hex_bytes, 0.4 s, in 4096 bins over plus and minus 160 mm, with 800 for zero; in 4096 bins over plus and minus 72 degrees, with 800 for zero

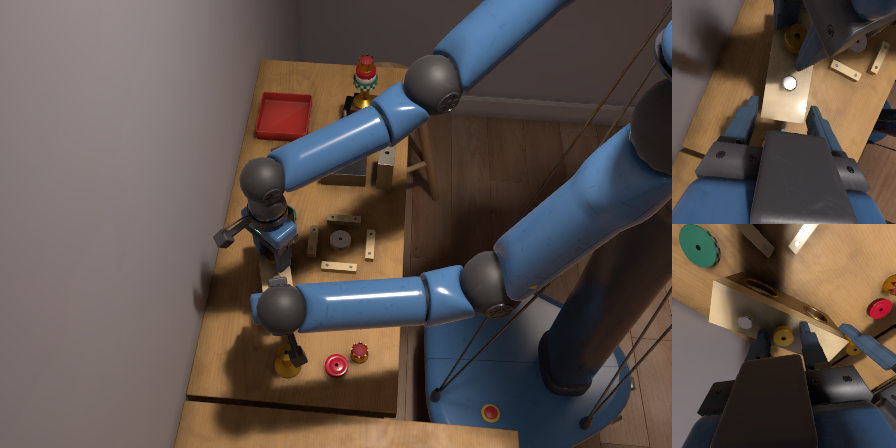R -114 1085 688, 0 100 0, 72 0 -70, 44. L -99 1104 601, -9 85 52, 99 0 17, 70. Base. Camera 1204, 0 82 57, 100 0 0

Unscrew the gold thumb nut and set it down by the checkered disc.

8018008007FF7F98008917F37FD819800800800416800800800
